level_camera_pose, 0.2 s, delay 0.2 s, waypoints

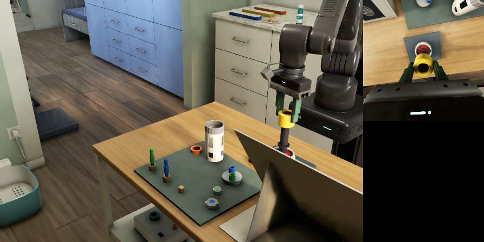R 294 504 1025, 0 100 0, -55 0 84, 47. Base. Camera 680, -1 45 89, 100 3 0
R573626506500600500445500584047 B500500500

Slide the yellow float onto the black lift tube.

R573631506500600500445500584037
